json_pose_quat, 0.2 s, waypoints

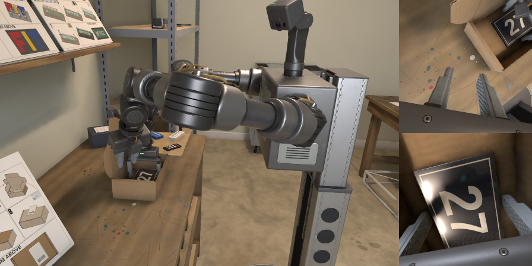R 574 -31 838, 0 0 -100, 100 -2 0, 103. L 564 219 1020, 24 -35 -91, -75 -66 5, 34. Base. Camera 292 1072 1437, 6 -94 -35, -100 -7 3
{"right": {"position": [0.574, -0.031, 0.838], "rotation": [0.001, -0.715, -0.699, 0.000], "gripper": 0.103}, "left": {"position": [0.564, 0.219, 1.020], "rotation": [0.112, 0.892, -0.399, 0.183], "gripper": 0.034}, "base": [0.000, 0.000, 0.000]}

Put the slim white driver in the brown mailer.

{"right": {"position": [0.569, -0.033, 0.899], "gripper": 0.102}, "left": {"position": [0.564, 0.218, 1.020], "rotation": [0.109, 0.894, -0.393, 0.184]}, "base": [0.000, 0.000, 0.001]}
